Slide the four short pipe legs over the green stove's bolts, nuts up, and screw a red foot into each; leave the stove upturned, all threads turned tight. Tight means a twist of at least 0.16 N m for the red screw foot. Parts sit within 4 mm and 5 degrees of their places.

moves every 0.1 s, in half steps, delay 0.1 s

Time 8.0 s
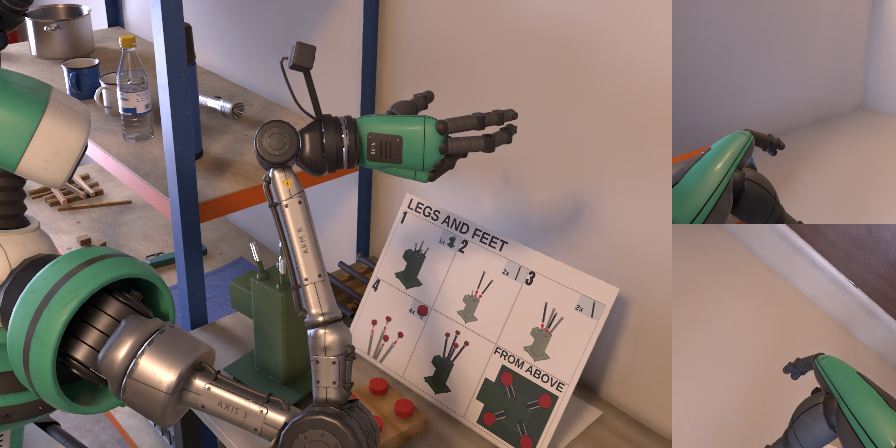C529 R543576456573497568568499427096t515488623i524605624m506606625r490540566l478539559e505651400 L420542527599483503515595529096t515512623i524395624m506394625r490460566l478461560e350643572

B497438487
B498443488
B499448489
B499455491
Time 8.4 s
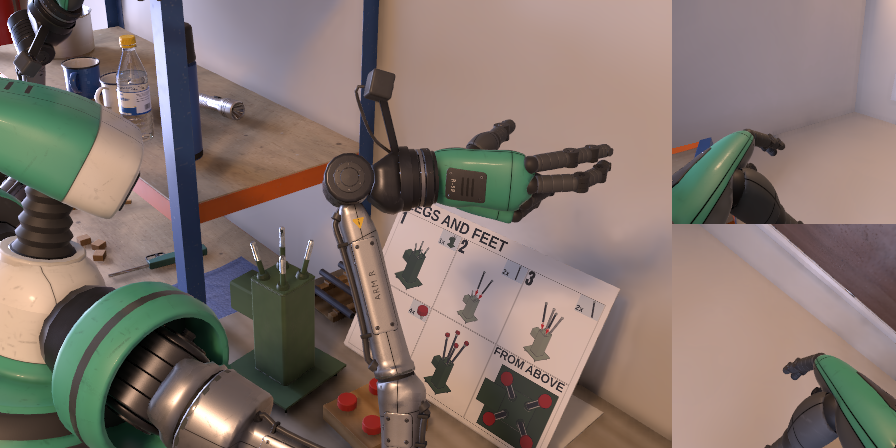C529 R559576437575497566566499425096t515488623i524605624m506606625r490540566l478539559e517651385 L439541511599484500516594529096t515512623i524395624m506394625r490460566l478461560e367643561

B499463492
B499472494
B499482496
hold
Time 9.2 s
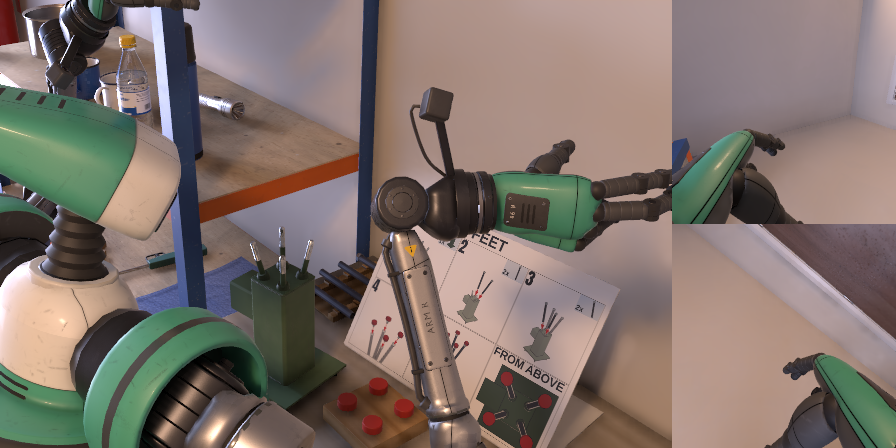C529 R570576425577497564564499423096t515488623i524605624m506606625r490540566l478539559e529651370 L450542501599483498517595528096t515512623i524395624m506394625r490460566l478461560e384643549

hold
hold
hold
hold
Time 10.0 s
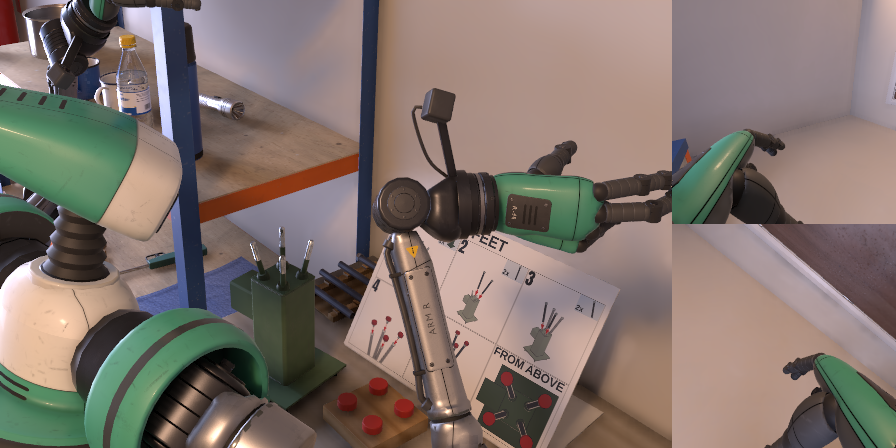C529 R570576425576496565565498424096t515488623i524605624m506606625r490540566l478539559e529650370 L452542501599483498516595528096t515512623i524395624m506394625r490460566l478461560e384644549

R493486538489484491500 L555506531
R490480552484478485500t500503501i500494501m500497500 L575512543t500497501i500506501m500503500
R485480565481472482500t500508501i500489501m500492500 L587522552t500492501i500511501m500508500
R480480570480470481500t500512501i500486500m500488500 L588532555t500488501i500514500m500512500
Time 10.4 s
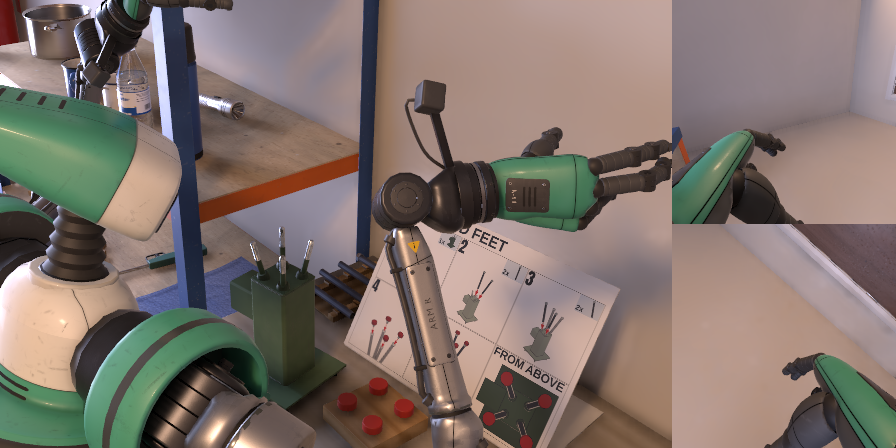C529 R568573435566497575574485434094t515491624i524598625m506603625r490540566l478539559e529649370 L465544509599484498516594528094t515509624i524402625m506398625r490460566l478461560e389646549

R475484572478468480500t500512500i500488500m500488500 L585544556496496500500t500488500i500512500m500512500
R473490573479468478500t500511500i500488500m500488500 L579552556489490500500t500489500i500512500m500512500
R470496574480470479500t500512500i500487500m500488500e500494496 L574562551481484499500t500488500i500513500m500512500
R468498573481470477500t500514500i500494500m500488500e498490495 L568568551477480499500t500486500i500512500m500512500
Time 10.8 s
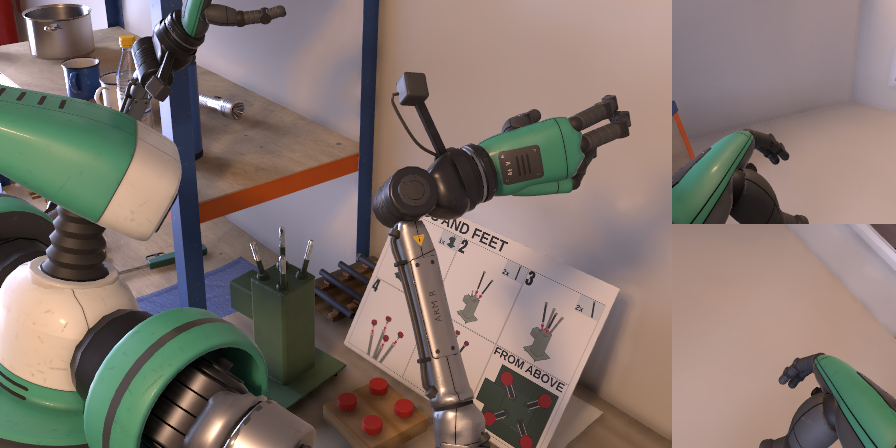C529 R562571450549501587582466454062t515507624i524581625m506586625r490540566l478539559e529647369 L481554520599483505515596523062t515493624i524419625m506414625r490460566l478461560e398657545

R466504573479470477500i500495500m500494500 L562572549471478501500t500488500i500512500m500512500
R464506574479470477500t500503500m500495500 L555574546467476502500t500490500i500505500m500512500
R462512573479470477500t500498500i500499500m500499500 L551580544464476503500t500491500i500505500m500507500e559584418
R460516572479470477500t500509499i500495500m500494499r500500499l501501499 L549584545464478503500t500497500i500503500m500505500e531568433
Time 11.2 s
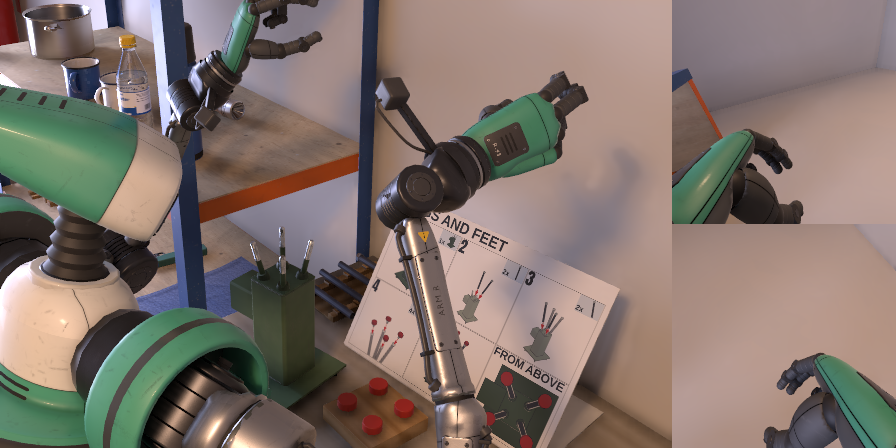C529 R555572465532508595582448477048t515515624i524577625m506579625r490540566l478539559e529644368 L493570531597488523512599504035t515479624i524429625m506428625r490460566l478461560e413676530

R458522572479472477500t500501500i500499500m500498500r500501500l501500500 L544588546466482504500t500497500m500503500e510552448
R457526573480474475500t500507499i500496499m500496499 L541592547465484505500t500496499i500502499m500503499e500546457
R456530571478474474500t500497500i500502500m500501500r500500501l500500501 L538592545466486510500t501485496i499508498m500507497r500500498l501500498e490534472
R454534570478472474500 L536594545465488512500t500498500i500501500m500501500r499500500l501500500e478524489
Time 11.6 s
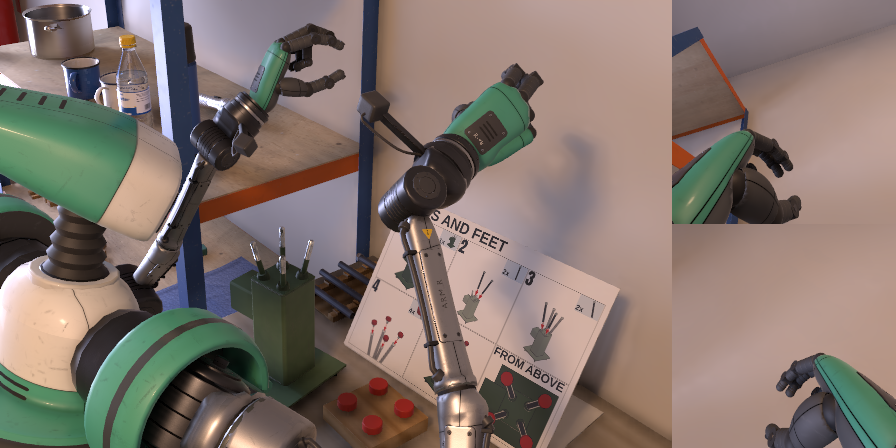C529 R546578480516519597574433500039t515520624i524574625m506575625r490541566l479539559e530643370 L502588541594499535509598481023t515472623i523434624m506433624r490460565l479461559e413685521

R453540567478474474500 L531598545466492514500t501492498i500504499m500504499r500500499l500500499e467514508
R454548566478476474500 L528598544470494516500t499507502i501496501m500497502r500500501l500500501e457504521
R454554561476476473500 L523600546471496518500e460504518
R454558555476476473500 L520598542472500521500i500496501e474512500
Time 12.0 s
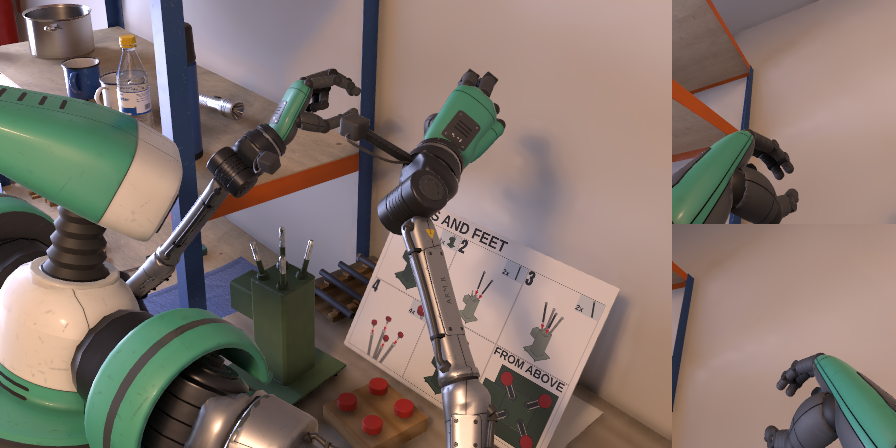C529 R537586491506530595562424520044t515517624i524576625m506576625r490540567l479539560e531644374 L507606549592514538501593463022t515471623i524434625m506434625r490460565l479461559e408687523

R455566549476478473500 L517600539472502526500
R457572543476480475500 L515600538474504528500
R460578536474480474500 L510598539477504531500
R463582528474480472500 L507598537478506534500
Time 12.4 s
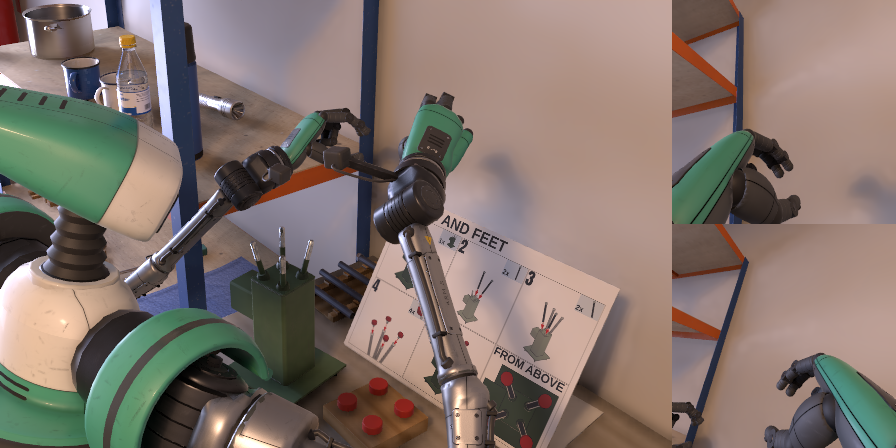C529 R527602501498547588540420544044t515517624i524576625m506576625r490540567l479539560e533645377 L511630558587539531483581445028t515475624i524432625m506432626r490460566l479461560e401689524

R467590517474482472500 L502594533479508535500
R470596510474484474500 L501590530483508536500
R476598501473484476500 L498586527485508537500e472474532
R479592494474484479500 L497582525487508538500e477472531
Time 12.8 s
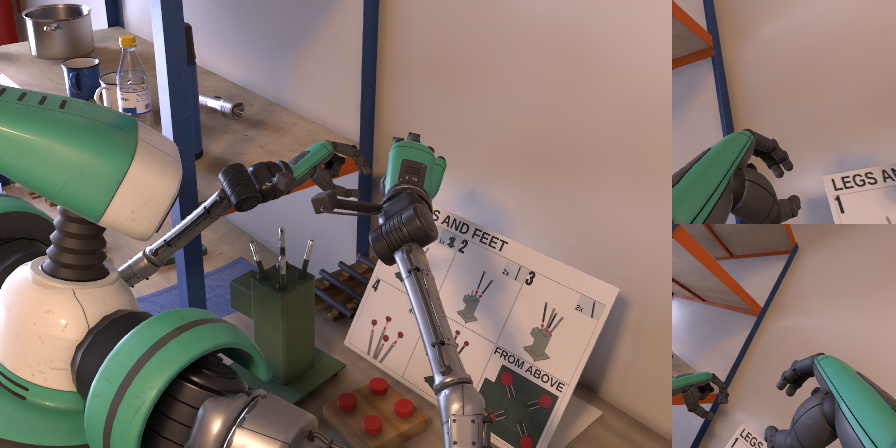C529 R521622503498563578519424562044t515517624i524576625m506576625r490540567l479539560e531645374 L511650564575562520461567437028t515475624i524432625m506432626r490460566l479461560e395686529

R487572490481488484500 L493580523487508538500e482472527
R490550492487492488500 L492574520490508535500
R495524496493496495500 L495546513495504524500
L498518506498502510500
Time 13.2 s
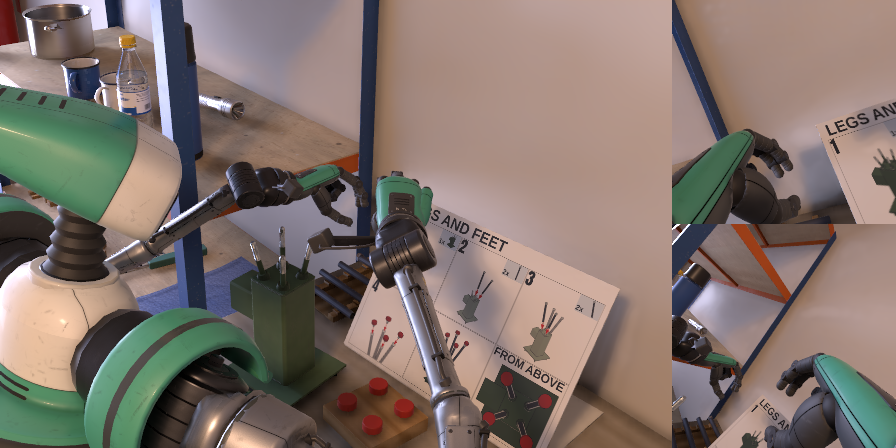C529 R519633502499570572508429570044t515517624i524576625m506576625r490540567l479539560e530643371 L509664567561578512445553435028t515475624i524432625m506432626r490460566l479461560e393682533

R500500500498500499500
hold
hold
Le507508492
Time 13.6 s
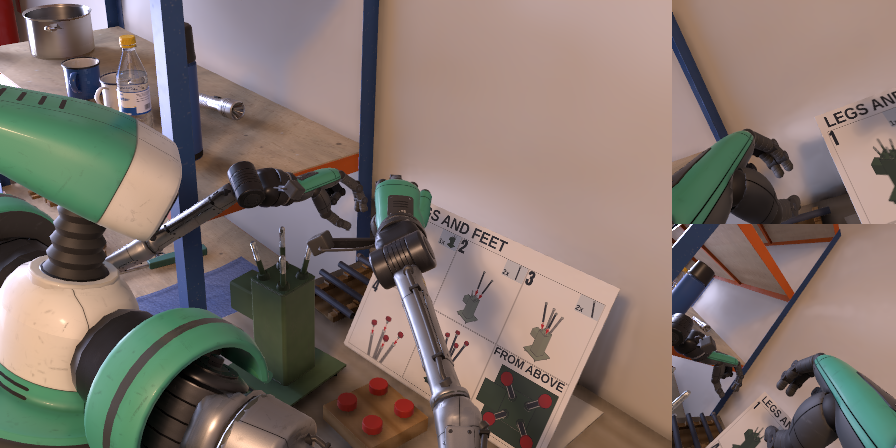C529 R519634502500571571508430571044t515517624i524576625m506576625r490540567l479539560e530643371 L509665567560579512444551435028t515475624i524432625m506432626r490460566l479461560e393681534

L501498498e520524478
Le532534463
Le537536457
Le533528461
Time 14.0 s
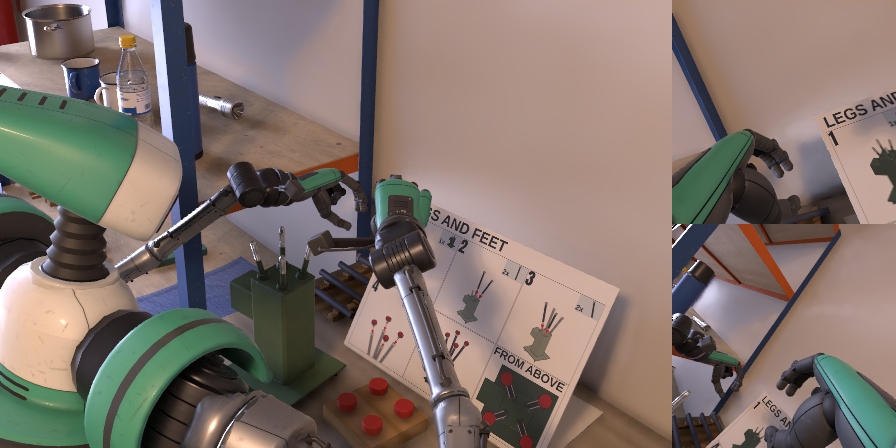C529 R519634502500571571508430571044t515517624i524576625m506576625r490540567l479539560e530643371 L509665567560579511444551435028t515475624i524432625m506432626r490460566l479461560e398687528

hold
hold
hold
hold
L495508502500500504500
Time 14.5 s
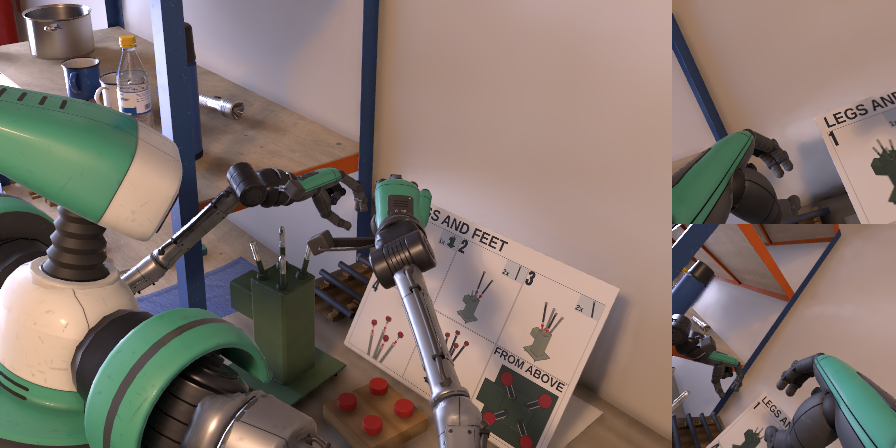C529 R519634502500571571508430571044t515517624i524576625m506576625r490540567l479539560e530643371 L509665567560579512444551435028t515475624i524432625m506432626r490460566l479461560e400689525

L491520505500500511500
L484538508499502519500
L478552513498504527500
L472564515498504532500
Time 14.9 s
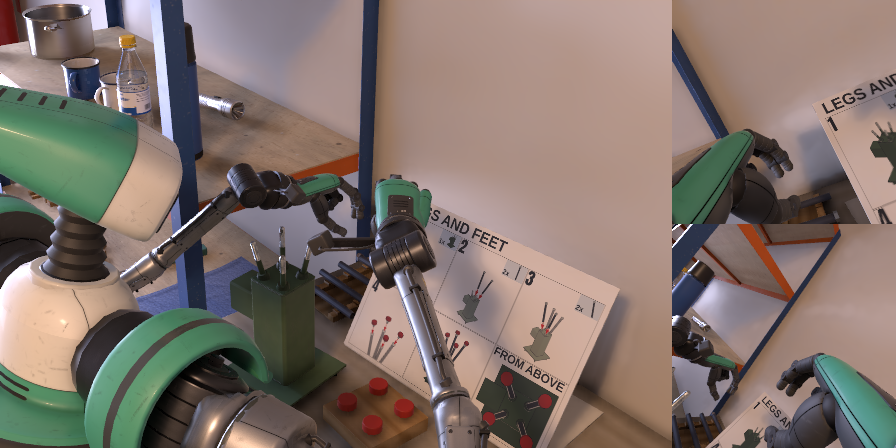C529 R519634502500571571508430571044t515517624i524576625m506576625r490540567l479539560e530643371 L507670568552585511439546435028t515475624i524432625m506432626r490460566l479461560e399688526

L472568515497504533500
L473570513497504535500
L474564511497504533500
L483542506499502523500
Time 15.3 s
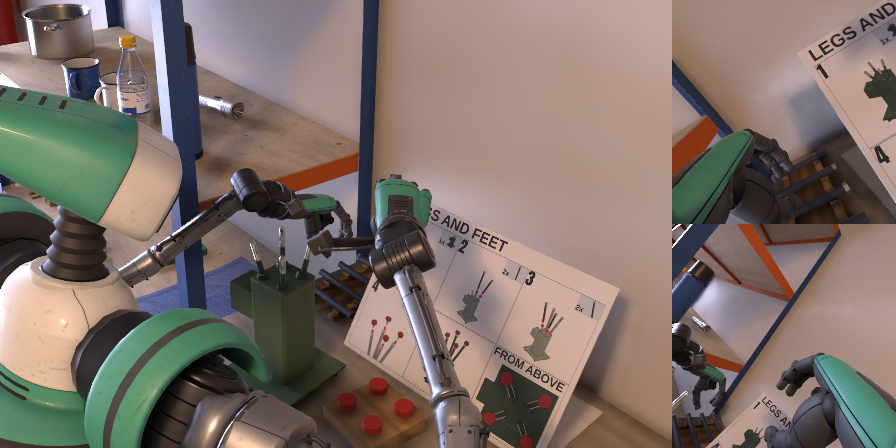C529 R519634502500571571508430571044t515517624i524576625m506576625r490540567l479539560e530643371 L500686571529595508427527437028t515475624i524432625m506432626r490460566l479461560e396686529

hold
L499500502
hold
hold
hold
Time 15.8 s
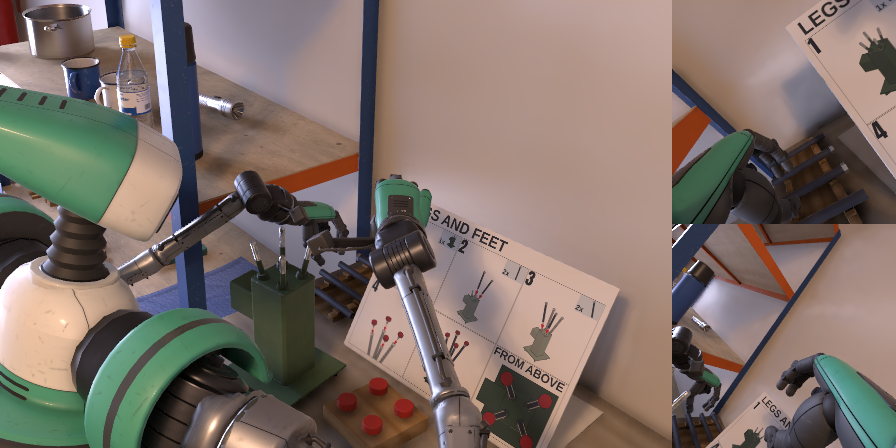C529 R519634502500571571508430571044t515517624i524576625m506576625r490540567l479539560e530643371 L499688572524597508426524437028t515475624i524432625m506432626r490460566l479461560e396686529

hold
L501500498
hold
L501500498
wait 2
L500506500499500502500
L498516499499500504500
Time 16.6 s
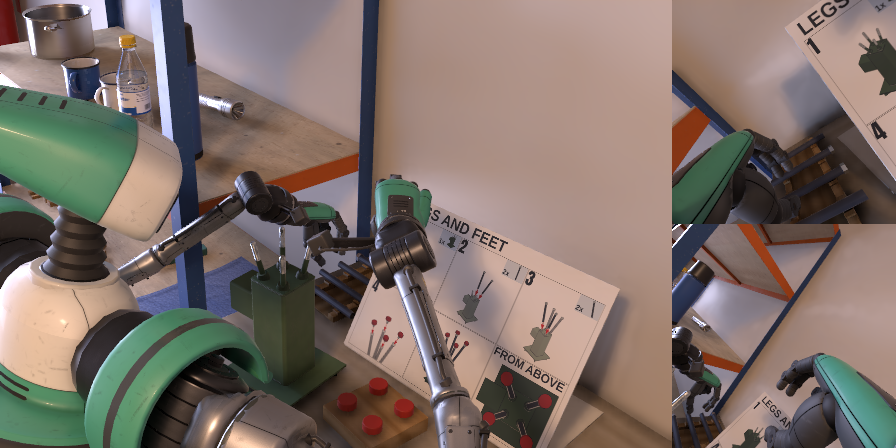C529 R519634502500571571508430571044t515517624i524576625m506576625r490540567l479539560e530643371 L499689572524597508426524437028t515475624i524432625m506432626r490460566l479461560e396686529

L496534499499502508500
L496546499500502511500
L496556499499502513500
L496556499499502513500
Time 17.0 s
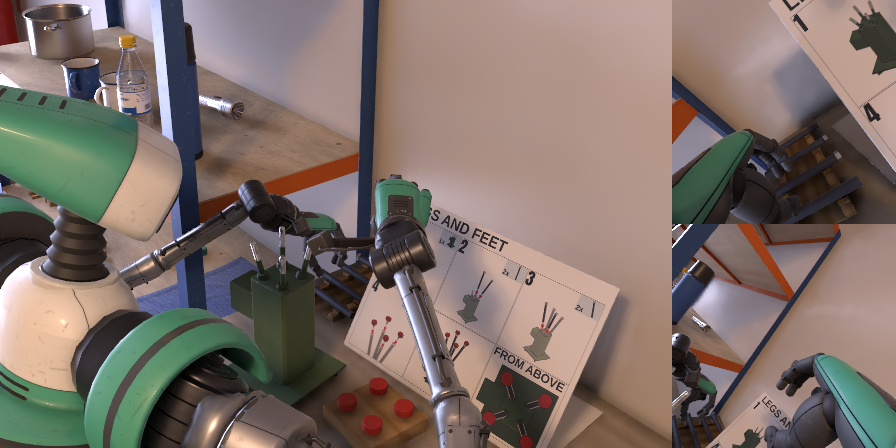C529 R519634502500571571508430571044t515517624i524576625m506576625r490540567l479539560e530643371 L498697572518598507424518437028t515475624i524432625m506432626r490460566l479461560e396687528

L494556498497502512500
L496550499498500510500
L498542499500500506500
L502532501
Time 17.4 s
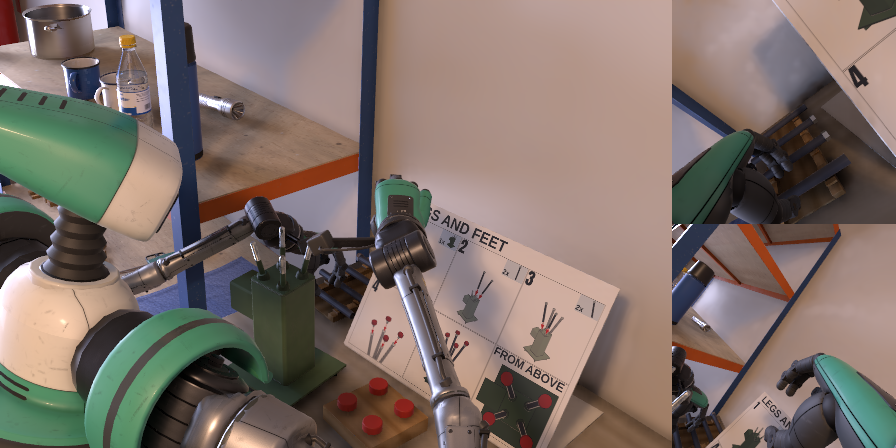C529 R519634502500571571508430571044t515517624i524576625m506576625r490540567l479539560e530643371 L498708571511599506423512438028t515475624i524432625m506432626r490460566l479461560e396688527

L502522501
L500512500
L500504500
hold
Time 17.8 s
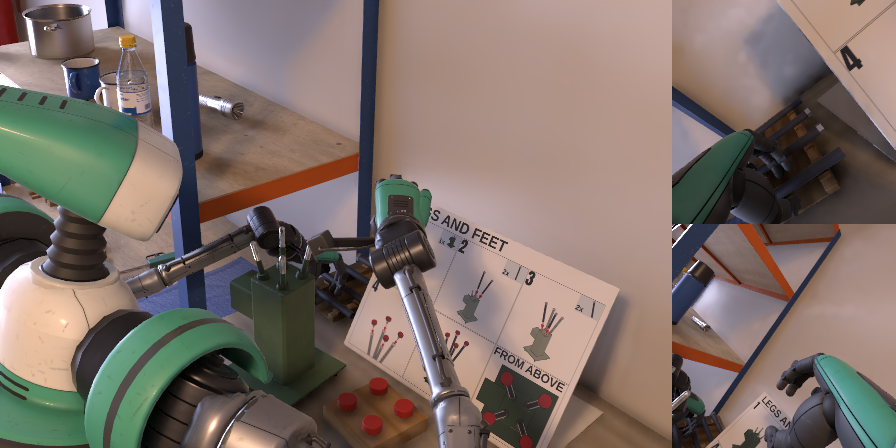C529 R519634502500571571508430571044t515517624i524576625m506576625r490540567l479539560e530643371 L498711571511599506422512438028t515475624i524432625m506432626r490460566l479461560e396689526

hold
Lt500496500i500502500m500503500
Lt500494500i500504500m500506500
Li500504500
Lt500495500i500504500m500506500
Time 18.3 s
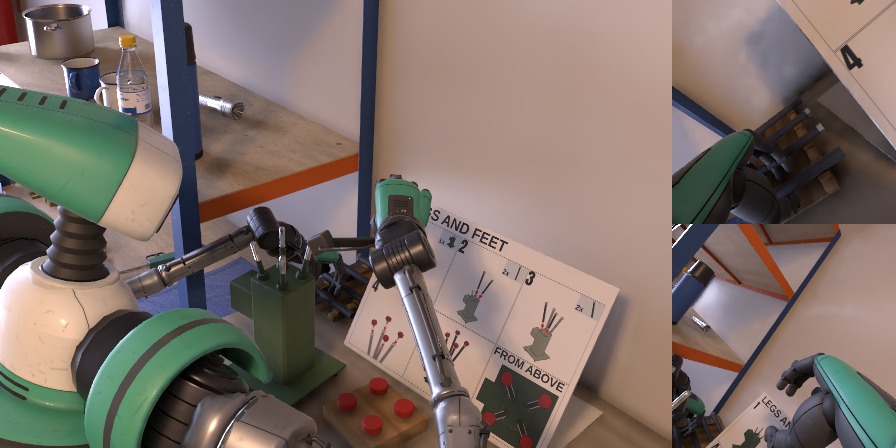C529 R519634502500571571508430571044t515517624i524576625m506576625r490540567l479539560e530643371 L498711572511599506423512438023t515472624i524434625m506435626r490460566l479461560e396689526

Lt500495500i500504500m500506500
Lt500495500i500505500m500506500
Lt501500500i500505500
Lt500500499i500505500m500501499
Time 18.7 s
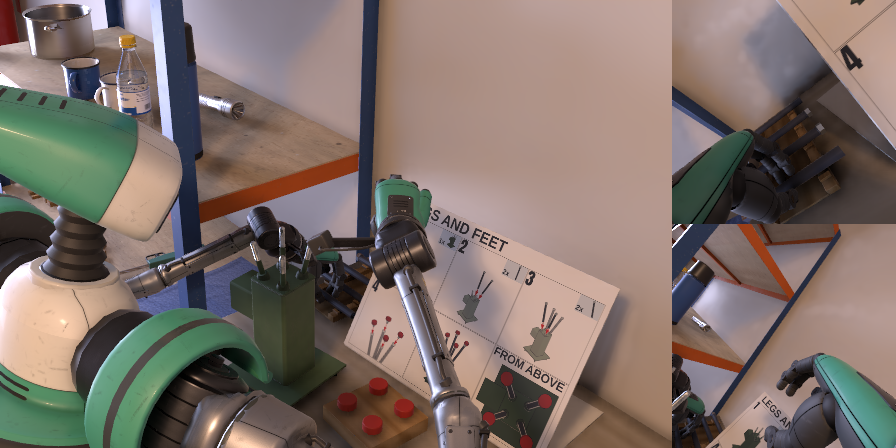C529 R519634502500571571508430571044t515517624i524576625m506576625r490540567l479539560e530643371 L498711571511599506423512438012t515468625i524440625m506441626r490460566l479461560e396689526

Li500505500
Lt500494499i500501500m500503499
Lt501489498i499502499m500506498r500500498l500500498
Lt501486497i499503498m500507498r500500497
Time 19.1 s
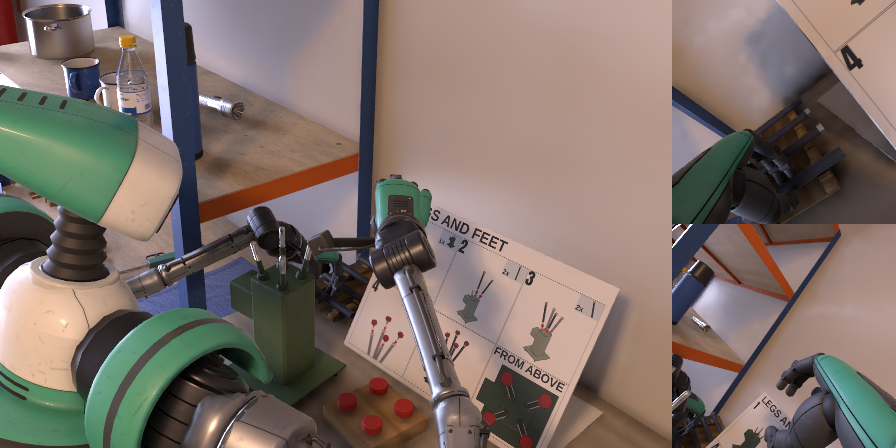C529 R519634502500571571508430571044t515517624i524576625m506576625r490540567l479539560e530643371 L498711572511599506423512438011t515468625i524442626m506442626r490460566l479461560e396689526

Li499504498r500500497l501500497
L500496500m500507497r500500497
L500488500r500500497l501499498
L500472500r500500497l500500498
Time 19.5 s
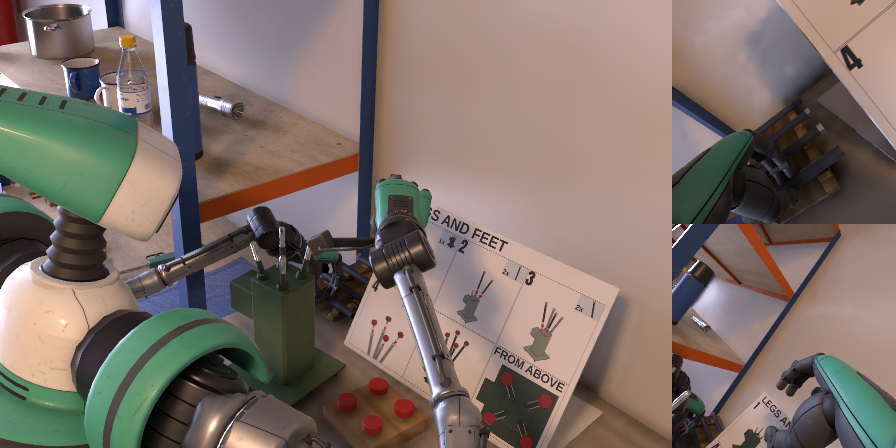C529 R519634502500571571508430571044t515517624i524576625m506576625r490540567l479539560e530643371 L498711571511599506423512438010t515467625i524442625m507443626r490460562l479460556e396689526

L500460500
L500458500t501489497r500499497l500500498
L500468500
L500480500r500499498l500499498
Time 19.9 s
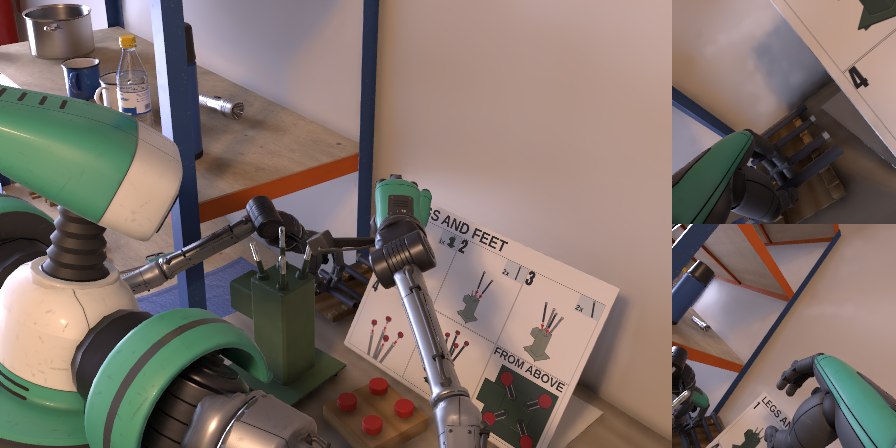C529 R519634502500571571508430571044t515517624i524576625m506576625r490540567l479539560e530643371 L498704571511599506423512438009t515466625i524442625m507443626r490460559l479460554e398687528

hold
Lr500499499l500499498
hold
hold
L498484495502500501500r499499499
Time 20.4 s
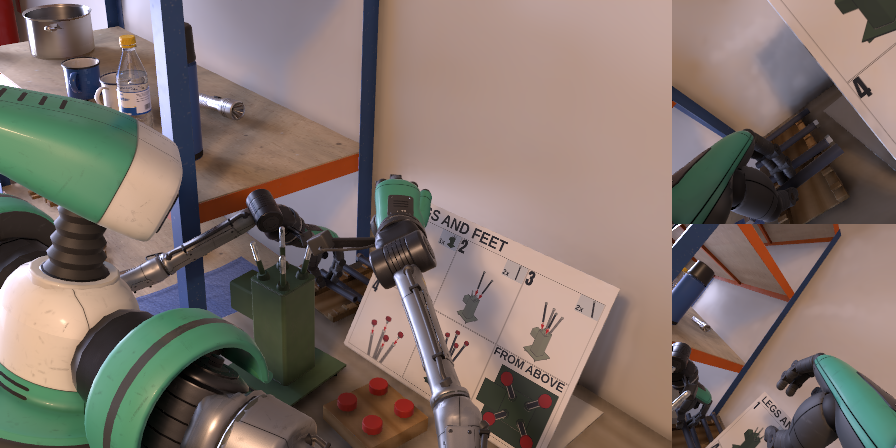C529 R519634502500571571508430571044t515517624i524576625m506576625r490540567l479539560e530643371 L498702572511599506423512438009t515466625i524442625m507443626r490458557l478459551e398686528

L496466490506498502500
L495438481509496504500
L494418472513496505500
L493398463517500507500
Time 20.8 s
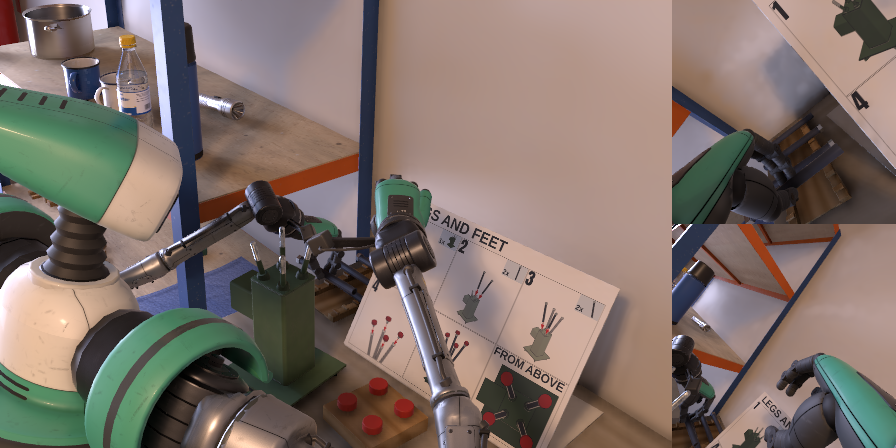C529 R519634502500571571508430571044t515517624i524576625m506576625r490540567l479539560e530643371 L497692568509599512424514437009t515466625i524442625m507443626r490458556l478459551e399684529

L493394458520504508500
L495392455523508507500
L496394451525514508500
L496398451526520506500
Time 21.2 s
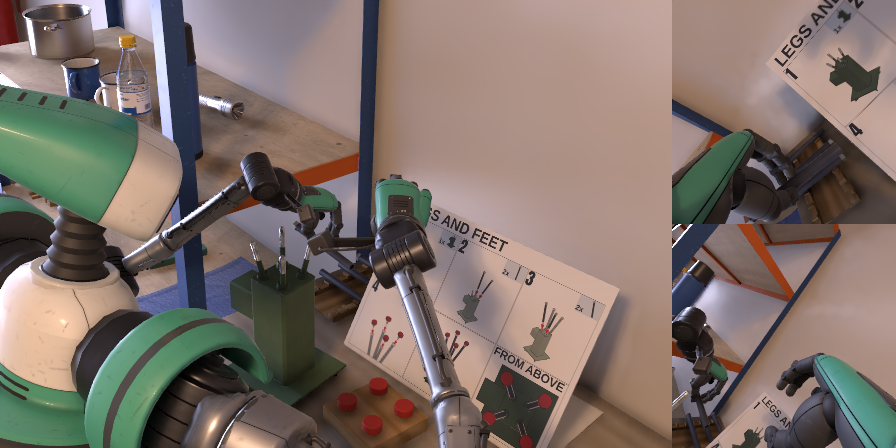C529 R519634502500571571508430571044t515517624i524576625m506576625r490540567l479539560e530643371 L495671560505596527420520444009t516466625i524442625m507443626r490458556l478459551e404678533

L496406451526526504500e513460520
L496420455525528503500t500490497m499507496r500499499l500499500
R498498499 L495428459525530502500
L496436462523530501500
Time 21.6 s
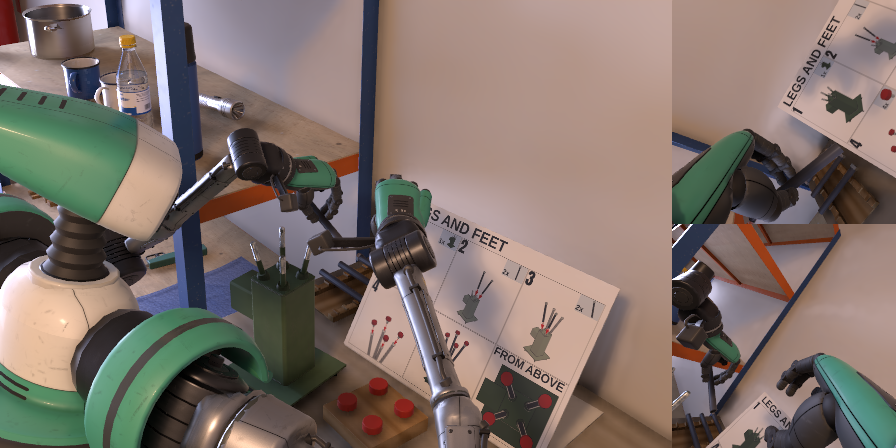C529 R519634502500571571508430571044t515517624i524576625m506576625r490540567l479539560e530643371 L495654552509590543411526464009t516466625i524442625m506444625r490457556l478458551e406671536

L497440464524532499500
L496446466524532499500
L496452468522532498500
L497456471522532498500
